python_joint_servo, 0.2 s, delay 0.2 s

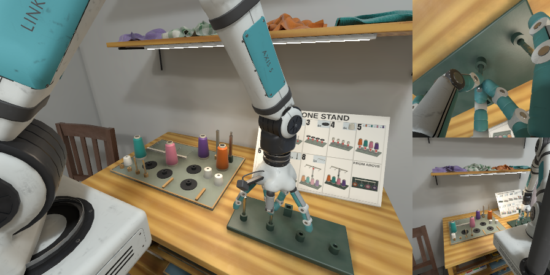R joints 36 27 120 -2 31 -34, 429 -271 97, 2 -4 -100, 100 0 2, 3, tips 0 -9 146, 89 -29 145, 5 7 147, -7 8 147, -89 -29 145. Torso joints 703. Base. Camera 11 -301 490, 80 43 -42, 46 -89 -3
arm.servo_j([0.624, 0.472, 2.094, -0.039, 0.539, -0.590])
arm.gripper.move(0.003)
arm.move_thumb(0.000, -0.009, 0.146)
arm.move_index(0.089, -0.029, 0.145)
arm.move_middle(0.005, 0.007, 0.147)
arm.move_ring(-0.007, 0.008, 0.147)
arm.move_little(-0.089, -0.029, 0.145)
torso.move(0.703)
base.move(0.000, 0.000, 0.000)

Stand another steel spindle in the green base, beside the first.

arm.servo_j([0.623, 0.472, 2.094, -0.039, 0.540, -0.589])
arm.gripper.move(0.006)
arm.move_thumb(0.000, -0.011, 0.146)
arm.move_middle(0.006, 0.008, 0.147)
arm.move_ring(-0.008, 0.010, 0.147)
